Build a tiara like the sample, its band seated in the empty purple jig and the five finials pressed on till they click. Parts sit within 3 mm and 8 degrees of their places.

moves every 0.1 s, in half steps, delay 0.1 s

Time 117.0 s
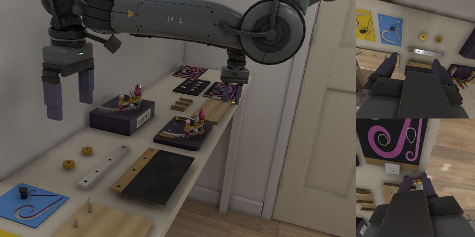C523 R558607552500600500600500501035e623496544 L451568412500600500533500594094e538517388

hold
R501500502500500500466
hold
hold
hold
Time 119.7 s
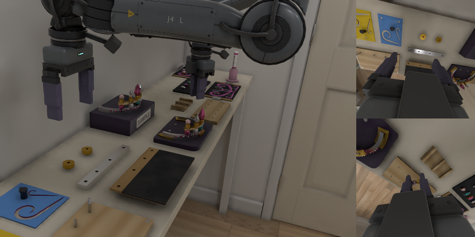C523 R522594521501600500436501577023e586500554 L451568412500600500533500594094e538517388

R452536458500414500500
R461542465500426500500
R473540478500448500500
R484532487498470501500
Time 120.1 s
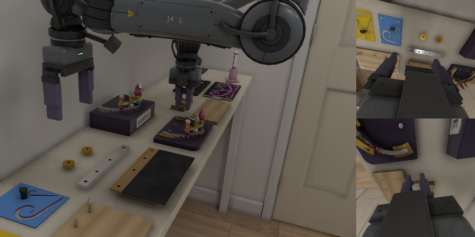C523 R512602512501600500402501521023e570502549 L451568412500600500533500594094e538517388

R493520494498486501500
R499508498
hold
R500500500
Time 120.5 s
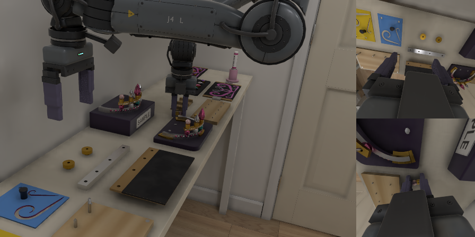C523 R509607510501600500400501507023e566502547 L451568412500600500533500594094e538517388

hold
hold
R500500500500500500510
hold
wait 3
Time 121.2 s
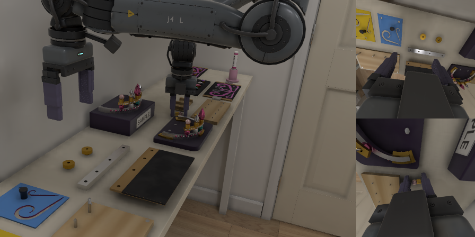C523 R509607510501600500400501507033e566502547 L451568412500600500533500594094e538517388

hold
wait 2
R500496500500502500500
R500490500500506500500
R501480502501516502500
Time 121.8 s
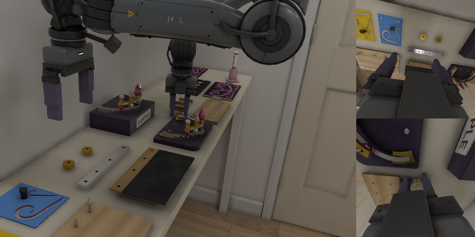C523 R509607510501600500400501508033e566502547 L451568412500600500533500594094e538517388

R501472502500532504491
R503472501499554509500
R503478503498574511500
R503484503496588512500
